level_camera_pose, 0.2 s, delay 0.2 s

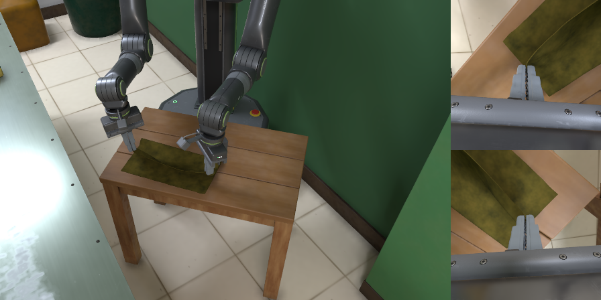R -275 884 913, 13 99 -5, -90 10 -43, 1. L -35 887 824, -7 100 2, -45 -5 89, 2. Camera 1443, 1 70 71, 100 -1 0
R431721478513599495410510457001 L491722456493600502455495589002

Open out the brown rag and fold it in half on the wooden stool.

R431722476511599495410508457000 L490723454494600501456497590000
